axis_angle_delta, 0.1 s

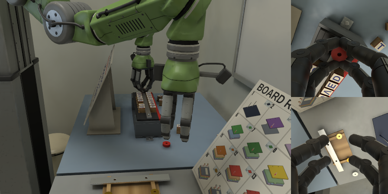R 377 -442 192, 0 0 -100, -34 -94 0, 28, tips 18 -22 147, 18 21 147, -18 22 147, -18 -22 147. L 360 113 93, 0 0 -100, 89 45 0, 0, tips 19 5 146, 18 -6 147, -18 -6 146, -18 5 147. Base. Camera 259 -884 434, 11 93 -36, 99 -11 2

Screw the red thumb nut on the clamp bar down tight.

right gripper: 2.8; thumb: 0.0 0.1 0.0; index: 0.0 0.0 0.0; middle: 0.0 0.0 0.0; ring: 0.0 0.0 0.0
left position: 0.0 0.0 0.0; rotation: 0.00 0.00 -1.00 29.0; thumb: 0.0 -0.8 -0.4; index: 0.0 1.5 -0.7; middle: 0.0 1.2 -0.6; ring: 0.0 -1.5 -0.7
base: 0.0 0.0 0.0
